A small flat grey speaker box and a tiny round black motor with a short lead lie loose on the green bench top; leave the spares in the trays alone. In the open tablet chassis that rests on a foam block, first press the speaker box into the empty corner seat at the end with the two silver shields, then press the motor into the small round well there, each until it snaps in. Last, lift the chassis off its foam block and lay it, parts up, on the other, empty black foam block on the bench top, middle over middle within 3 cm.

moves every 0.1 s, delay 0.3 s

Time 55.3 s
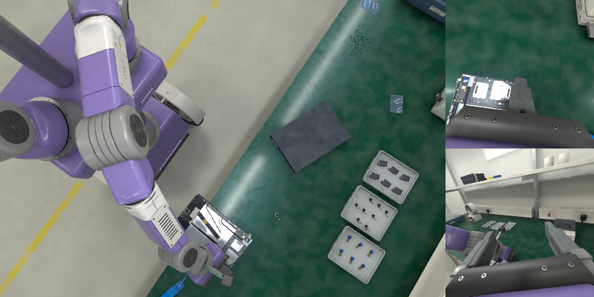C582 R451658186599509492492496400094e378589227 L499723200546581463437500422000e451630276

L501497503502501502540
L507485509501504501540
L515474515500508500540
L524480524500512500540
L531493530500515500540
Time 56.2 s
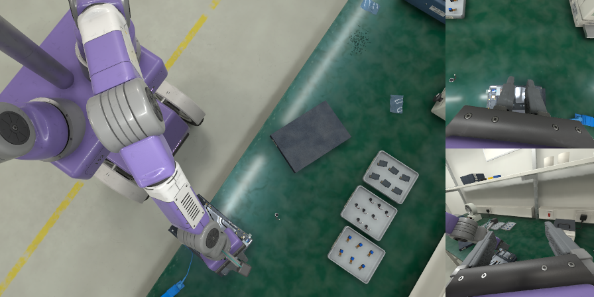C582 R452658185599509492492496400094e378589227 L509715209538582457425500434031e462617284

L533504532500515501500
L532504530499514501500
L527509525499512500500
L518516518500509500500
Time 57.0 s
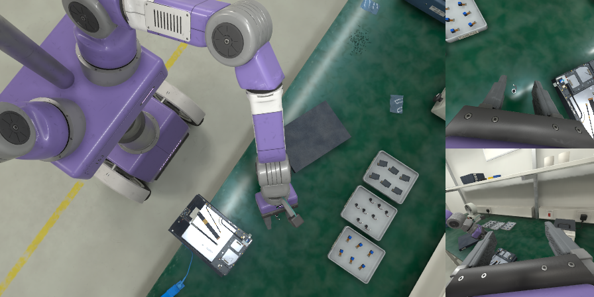C582 R452658185599509492492496400094e378589227 L536720234517582445404500471050e505628323

hold
hold
L500506499500500500474
L500511499
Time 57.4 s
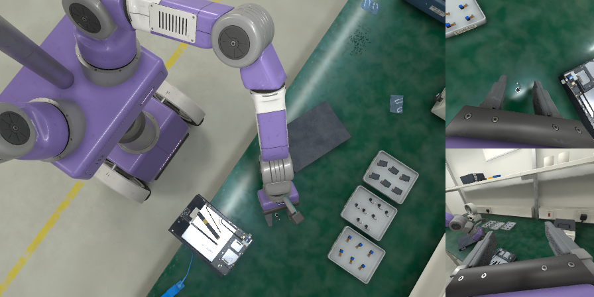C582 R452658185599509492492496400094e378589227 L536724235516582445404500472050e506631324

L500511500
L500508500
L500506500
L500505500
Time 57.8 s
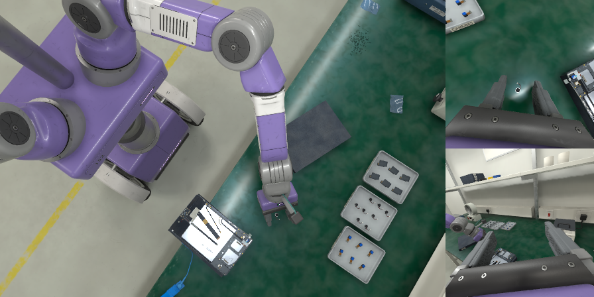C582 R452658185599509492492496400094e378589227 L536727235516582445404500472050e507633323

hold
hold
L500503500500500500497
hold
L501503500501500500497
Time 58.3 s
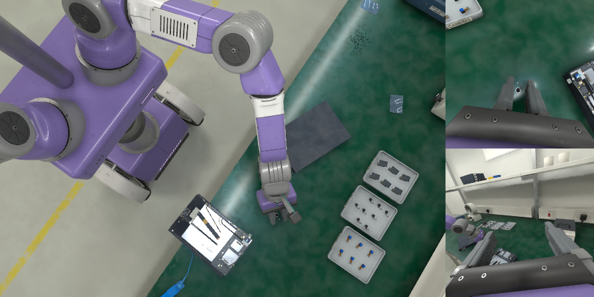C582 R452658185599509492492496400094e378589227 L536729235516582445404500472024e507635322

hold
L502502500500500500497
hold
L502502500500500500497
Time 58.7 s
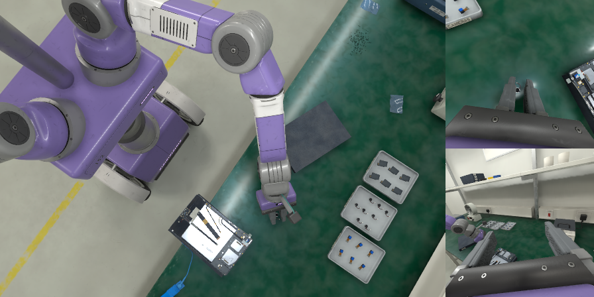C582 R452658185599509492492496400094e378589227 L536729235516582445404500473019e507635322

hold
L500502500500500500497
hold
L500502500501500500497
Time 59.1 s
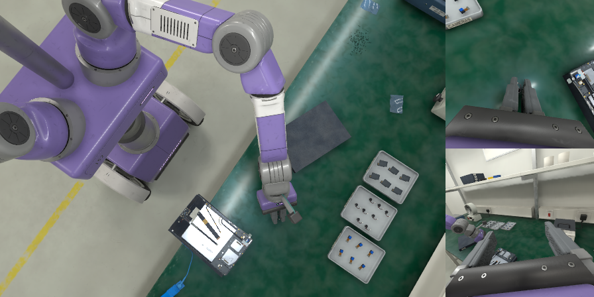C582 R452658185599509492492496400094e378589227 L536729235515582445404500473012e507635323

hold
hold
hold
L499493500
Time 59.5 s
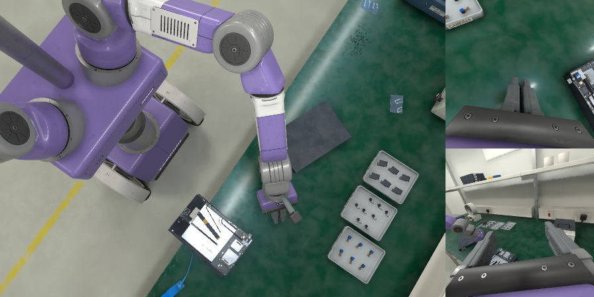C582 R452658185599509492492496400094e378589227 L536729235516582445404500473009e507635323

L499483499
L495471495e495478502
L488468492500501500500e492474498
L476475483
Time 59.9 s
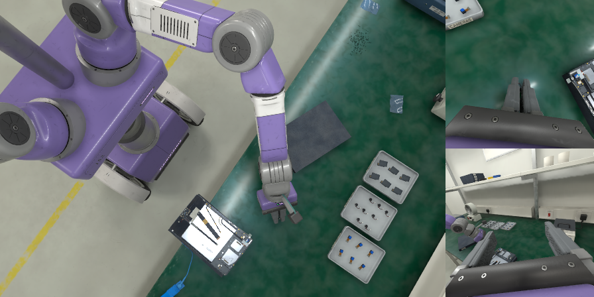C582 R452658185599509492492496400094e378589227 L536727235516582445404500472009e507634323

L465486474500502500500
L458495469
L458498469500501500500
L457500469500502500500
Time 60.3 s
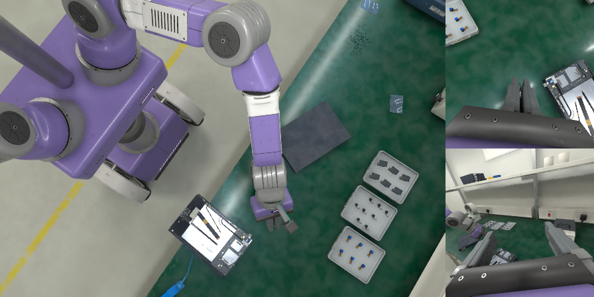C582 R452658185599509492492496400094e378589227 L529716229515582445404500474009e503624321

L458500470
L458501470500501500500
L460502471500501500500
L468507477
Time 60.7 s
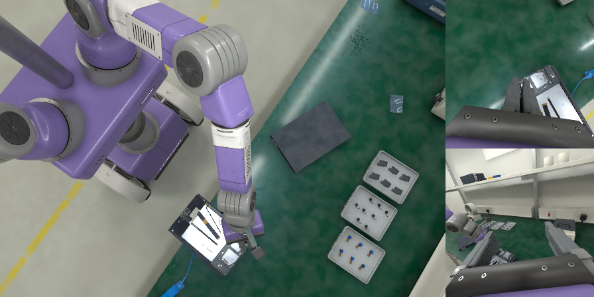C582 R452658185599509492492496400094e378589227 L510715216513582444403500476009e492619306

L477512483
L487515491
L495514496
hold
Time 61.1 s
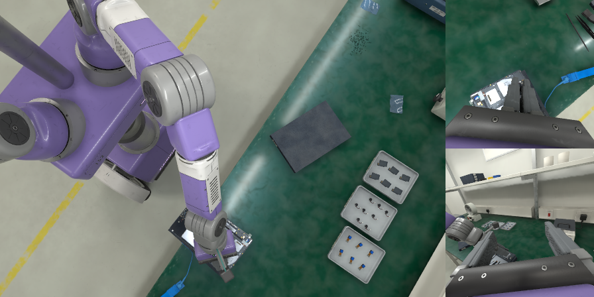C582 R452658185599509492492496400094e378589227 L494717205513582444403500477009e479618294

L500503500
hold
L500500500
hold
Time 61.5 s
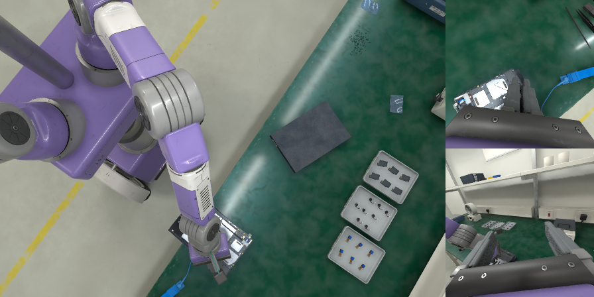C582 R452658185599509492492496400094e378589227 L492722203513582444403500477009e475622289

L500501500
L500502499
L500502499
hold
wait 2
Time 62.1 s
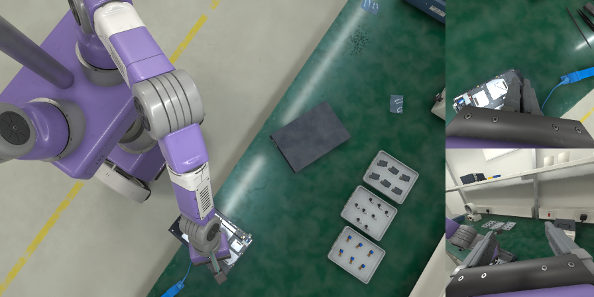C582 R452658185599509492492496400094e378589227 L492722203513582444403500477009e475622289

L500501500
L500502500500500500509
hold
hold
hold
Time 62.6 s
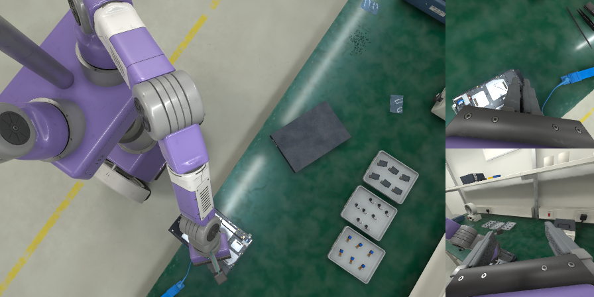C582 R452658185599509492492496400094e378589227 L492723203513582444403500477009e475622289

hold
hold
hold
L500498500
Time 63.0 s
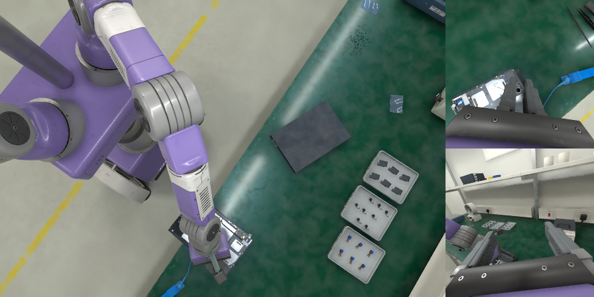C582 R452658185599509492492496400094e378589227 L492723203513582444403500477018e475622289

L500495500
hold
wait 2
L500500500500500500482
hold
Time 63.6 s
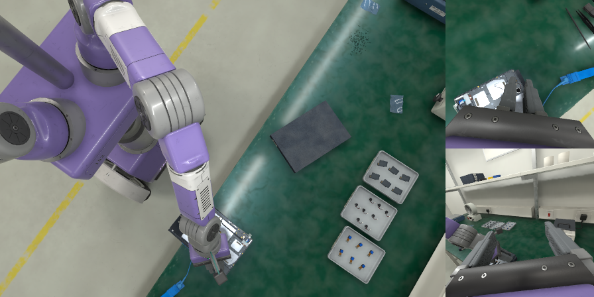C582 R452658185599509492492496400094e378589227 L492722203513582444403500477018e475622289

hold
hold
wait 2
L500501500
L500503500
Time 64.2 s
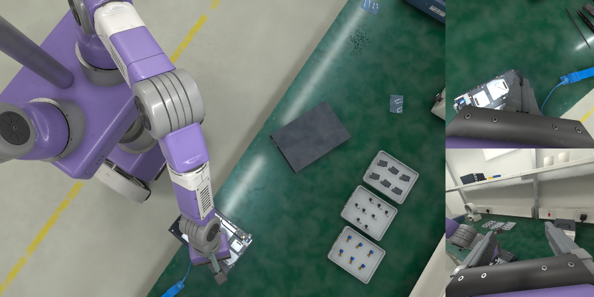C582 R452658185599509492492496400094e378589227 L492722203513582444403500477000e475622289

L499505500
L500506500
L500508500
L500511501
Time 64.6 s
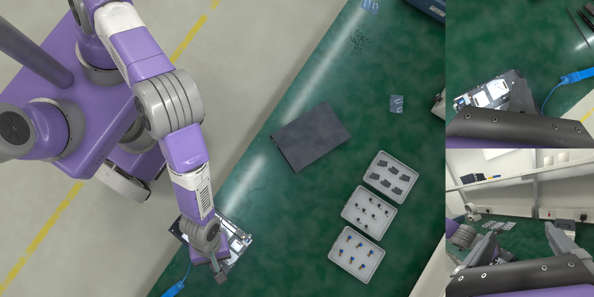C582 R452658185599509492492496400094e378589227 L492722203513582444403500477000e475622289

L500512501
L500514501
L499515501
L499517501
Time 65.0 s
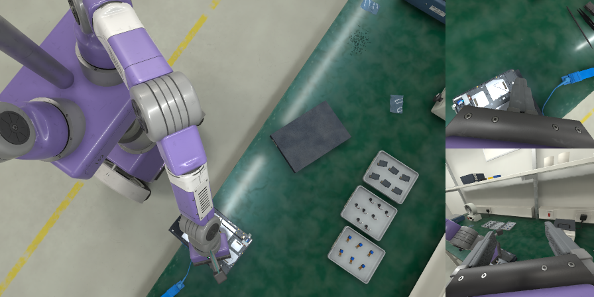C582 R452658185599509492492496400094e378589227 L492724203513581443403500477000e474623288

L499518501
hold
hold
L499508502
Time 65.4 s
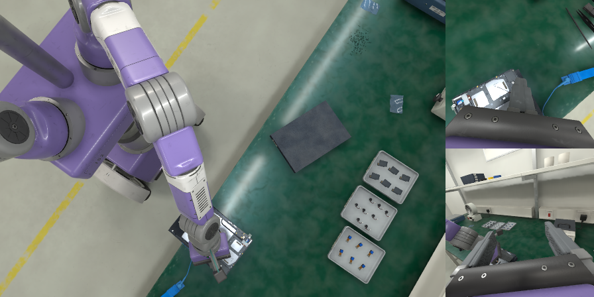C582 R451658186599509492492496400094e378589227 L492723203513581443403500477000e472622287

L498498503502501501540
L495488507502507501540e520493517
L492479510501513500540e532493528
L489480515500516500540e535495532
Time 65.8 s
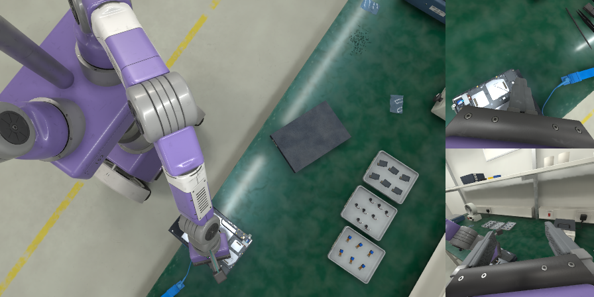C582 R452658185599509492492496400094e378589227 L492723203513581443403500477000e473622287

L487488519500518500540e532498531
L484494521500518500527
L483497523500518501500
L482499524500518501500
